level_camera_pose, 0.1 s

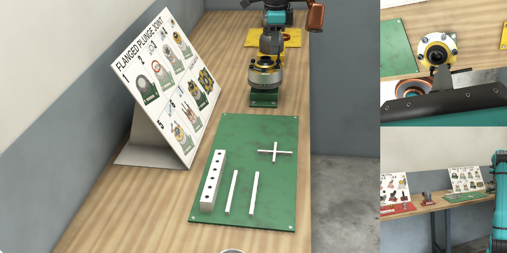R 201 481 1187, -2 100 0, 14 1 99, 0. Camera 1427, -4 51 86, 100 8 0
R550620547498600500514501599000

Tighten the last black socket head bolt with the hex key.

R550619547500600500514500599000
